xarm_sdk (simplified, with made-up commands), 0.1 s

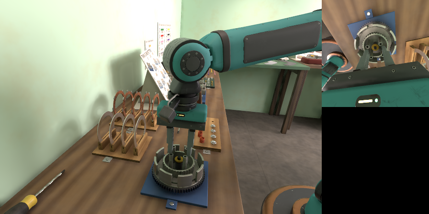R 627 351 85, 0 0 -100, 99 13 0, 36. Camera 532 744 371, 32 -86 -39, -93 -36 1
arm.set_servo_cartesian([627.0, 350.7, 84.9, 179.9, 0.1, 97.2])
arm.set_gripper_position(281)

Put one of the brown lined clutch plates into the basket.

arm.set_servo_cartesian([638.6, 332.1, 117.1, 173.3, -2.4, 96.8])
